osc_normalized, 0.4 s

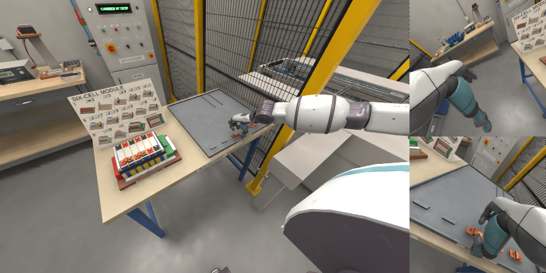R 605 -489 34, 3 0 -100, 100 9 3, 19, tips 24 31 133, 25 86 135, 9 54 93. L 456 519 330, 1 0 -100, -94 -34 0, 119, tips 21 14 152, 30 -130 154, 6 -130 154. Base. Head -28 46. Camera 168 -38 618, 61 -33 -72, -47 -88 0

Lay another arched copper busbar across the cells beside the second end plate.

[0.004, 0.005, -0.032, 0.000, -0.001, -0.005, 0.68, 0.000, 0.000, 0.000, 0.000, 0.000, 0.000, 0.000, 0.000, 0.000, 0.000, 0.000, 0.000, 0.000, 0.000, 0.000, -1.00, 0.000, 0.000, 0.000, 0.000, 0.000, 0.000, 0.000, 0.000, 0.000, 0.000, 0.000, 0.000, 0.000, 0.000]
